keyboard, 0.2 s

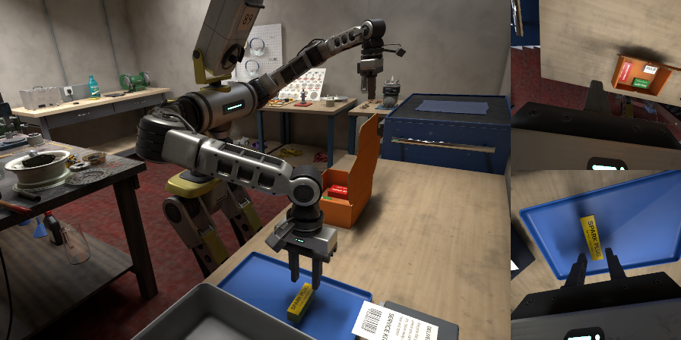R 73 447 508, 0 100 0, -84 0 54, 35. L 386 189 1090, 5 100 -4, -55 0 -84, 0. Base. Camera 508, -2 37 93, 100 6 0

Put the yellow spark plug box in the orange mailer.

R> d2 f21
